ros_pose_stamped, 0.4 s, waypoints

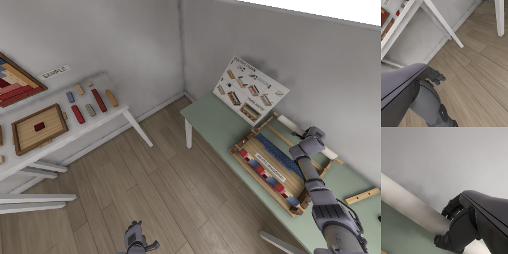R 439 -763 878, 19 -33 -92, 45 -81 38, 34, tips 14 22 124, 23 70 125, 5 70 125, -11 40 60, -27 38 55. L 85 265 753, -25 5 -97, -87 -45 20, 96, tips 15 12 123, 26 -105 124, 5 -106 125, -16 -106 122, -40 -102 103. Base. Camera 224 -10 1597, 47 -7 -88, -16 -99 0
right_pose: {position: {x: 0.4391, y: -0.7629, z: 0.8784}, orientation: {x: 0.949, y: 0.246, z: 0.050, w: 0.189}}
right_gripper: {position: 0.0337}
right_thumb: {thumb_x: 0.0143, thumb_y: 0.0217, thumb_z: 0.1241}
right_index: {index_x: 0.0226, index_y: 0.0702, index_z: 0.1253}
right_middle: {middle_x: 0.0050, middle_y: 0.0704, middle_z: 0.1249}
right_ring: {ring_x: -0.0114, ring_y: 0.0400, ring_z: 0.0603}
right_little: {little_x: -0.0271, little_y: 0.0376, little_z: 0.0551}
left_pose: {position: {x: 0.0847, y: 0.2654, z: 0.7530}, orientation: {x: 0.844, y: -0.520, z: -0.124, w: 0.044}}
left_gripper: {position: 0.0960}
left_thumb: {thumb_x: 0.0150, thumb_y: 0.0120, thumb_z: 0.1231}
left_index: {index_x: 0.0259, index_y: -0.1054, index_z: 0.1244}
left_middle: {middle_x: 0.0050, middle_y: -0.1062, middle_z: 0.1253}
left_ring: {ring_x: -0.0161, ring_y: -0.1064, ring_z: 0.1217}
left_little: {little_x: -0.0397, little_y: -0.1020, little_z: 0.1032}
base: {forward: 0.0000, left: 0.0000, turn_left: 0.000}

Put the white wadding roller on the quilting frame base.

right_pose: {position: {x: 0.3918, y: -0.6742, z: 0.9128}, orientation: {x: 0.949, y: 0.248, z: 0.048, w: 0.189}}
right_gripper: {position: 0.0191}
right_thumb: {thumb_x: 0.0182, thumb_y: 0.0497, thumb_z: 0.1151}
right_index: {index_x: 0.0216, index_y: 0.0554, index_z: 0.1211}
right_middle: {middle_x: 0.0050, middle_y: 0.0564, middle_z: 0.1200}
right_ring: {ring_x: -0.0114, ring_y: 0.0410, ring_z: 0.0573}
right_little: {little_x: -0.0272, little_y: 0.0388, little_z: 0.0521}
left_pose: {position: {x: 0.0842, y: 0.2653, z: 0.7533}, orientation: {x: 0.844, y: -0.520, z: -0.120, w: 0.043}}
base: {forward: 0.0001, left: 0.0002, turn_left: 0.000}
